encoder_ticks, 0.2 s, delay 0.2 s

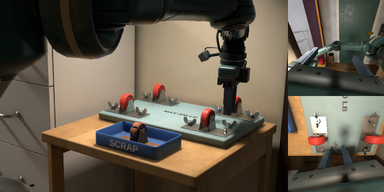R joints 87 37 -109 43 -75 74 -76, 600 -394 77, 0 1 -100, 99 -16 0, 33. L joints 63 8 -30 97 -71 70 -45, 400 -85 470, -26 -96 -7, -93 27 -26, 110. Torso joints 454. Base. Camera -588 -463 398, 94 24 -24, 25 -97 1
3043,2468,807,2539,1190,2895,1181,33,2766,2145,1709,3152,1238,2845,1536,110,454,0,0,2048

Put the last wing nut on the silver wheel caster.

2992,2453,811,2502,1191,2856,1177,25,2766,2145,1709,3153,1238,2845,1537,110,454,0,0,2048
